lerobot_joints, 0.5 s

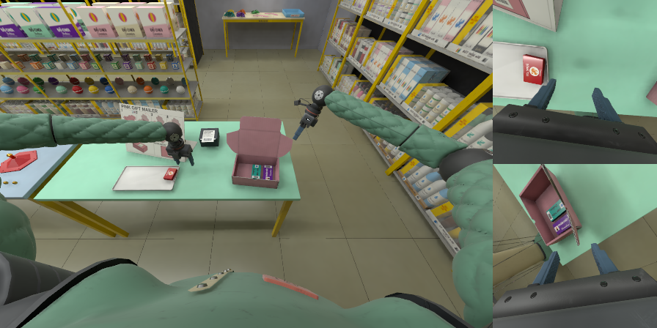R joints 68 42 -74 90 97 -85 -25, 814 -179 235, -21 35 -91, 90 -29 -32, 61. L joints 86 63 -115 109 78 -64 48, 672 395 113, 0 0 -100, -2 -100 0, 70. Torso joints 815. Base. Head 6 50. Camera 142 10 789, 63 7 -77, 10 -99 0
{"right_j1.pos": 68.0, "right_j2.pos": 42.2, "right_j3.pos": -73.7, "right_j4.pos": 89.5, "right_j5.pos": 97.1, "right_j6.pos": -85.1, "right_j7.pos": -25.4, "right_grip.pos": 55, "left_j1.pos": 86.4, "left_j2.pos": 63.1, "left_j3.pos": -115.0, "left_j4.pos": 109.4, "left_j5.pos": 77.8, "left_j6.pos": -63.7, "left_j7.pos": 48.2, "left_grip.pos": 63, "t1.pos": 814.8, "forward.pos": 0.0, "left.pos": 0.0, "turn_left.pos": 0.0, "pan.pos": 5.9, "tilt.pos": 49.9}

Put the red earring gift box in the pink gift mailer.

{"right_j1.pos": 67.8, "right_j2.pos": 42.1, "right_j3.pos": -73.8, "right_j4.pos": 89.3, "right_j5.pos": 97.0, "right_j6.pos": -84.9, "right_j7.pos": -25.6, "right_grip.pos": 55, "left_j1.pos": 83.3, "left_j2.pos": 68.4, "left_j3.pos": -115.9, "left_j4.pos": 104.0, "left_j5.pos": 78.5, "left_j6.pos": -59.3, "left_j7.pos": 37.9, "left_grip.pos": 64, "t1.pos": 817.8, "forward.pos": 0.0, "left.pos": 0.0, "turn_left.pos": 0.0, "pan.pos": 5.9, "tilt.pos": 49.9}
